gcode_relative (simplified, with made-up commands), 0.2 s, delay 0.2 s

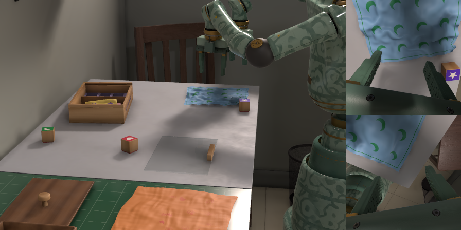R 399 -156 120, 0 0 -100, 54 -84 0, 70. L 506 2 117, 1 -2 -100, -91 41 -2, 70. Base. Camera 603 2002 650, 2 -94 -33, -100 -2 0

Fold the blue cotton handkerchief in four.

T1 G91 G1 X23.8 Y-4.7 Z3.8 A0.0 B0.0 C15.8 S70.0
T2 G91 G1 X-1.2 Y3.2 Z2.5 A0.1 B0.0 C2.3 S70.1
